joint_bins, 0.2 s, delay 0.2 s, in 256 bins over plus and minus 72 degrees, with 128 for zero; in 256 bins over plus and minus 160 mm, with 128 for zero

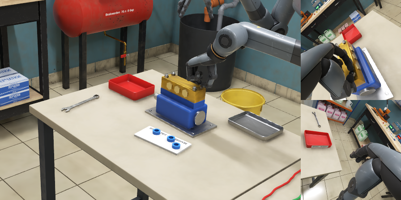R joints 10 10 -17 135 -1 -106 22, 480 -175 263, 0 0 -100, 100 0 0, 96, tips 17 -13 122, 29 106 123, 6 107 125, -18 107 121. L joints -3 60 -14 126 59 -58 -4, 479 257 145, -1 0 -100, -76 64 1, 0, tips 16 -34 107, 25 -57 108, 6 -44 69, -13 -40 61. Torso joints 738. Base. Camera 633 1745 787, 0 -90 -43, -100 -3 5

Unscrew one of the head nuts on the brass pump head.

128 128 128 128 128 128 128 255 128 128 128 128 128 128 128 128 128 128 128 128 130 114 121 129 95 107 165 1 125 137 134 128 119 134 128 128 128 128 128 128 128 128 128 128
